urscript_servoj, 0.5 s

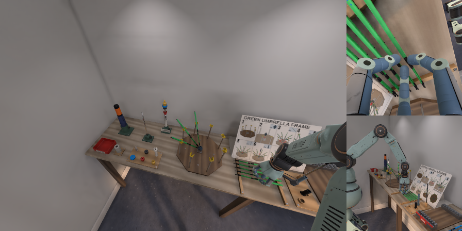R joints 23 36 108 6 29 -148, 419 -191 40, 0 0 -100, -50 87 0, 14, tips 0 -17 145, 13 8 144, -12 7 144. Torso joints 271. Base. Camera 54 230 740, 72 18 -67, 24 -97 0
servoj([0.4028, 0.6255, 1.8792, 0.1058, 0.5093, -2.5805])
rq_move(229)
set_thumb([0.000, -0.017, 0.145])
set_index([0.013, 0.008, 0.144])
set_middle([-0.012, 0.007, 0.144])
set_torso([0.271])
set_base([0.000, 0.000, 0.0000])

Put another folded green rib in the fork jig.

servoj([0.4016, 0.6474, 1.8757, 0.1091, 0.4905, -2.5745])
rq_move(209)
set_thumb([0.000, -0.021, 0.146])
set_index([0.018, 0.010, 0.146])
set_middle([-0.018, 0.011, 0.146])
